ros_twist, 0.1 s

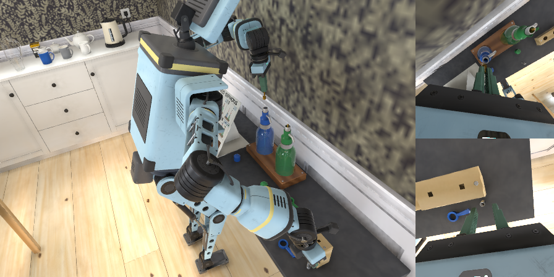R 166 -681 76, 25 -1 -97, 0 -100 1, 33. L 358 -119 362, 11 -8 -99, -74 -68 -3, 5. Base. Camera -232 -1027 941, 26 75 -61, 91 -40 -11

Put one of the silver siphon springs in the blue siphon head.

right_twist: {linear: {x: 0.000, y: 0.000, z: 0.000}, angular: {x: 0.00, y: 0.00, z: 0.00}}
right_gripper: {position: 0.033}
left_twist: {linear: {x: -0.004, y: -0.003, z: -0.050}, angular: {x: 0.03, y: 0.03, z: -0.04}}
left_gripper: {position: 0.001}
cmd_vel: {linear: {x: 0.000, y: 0.000}, angular: {z: 0.00}}
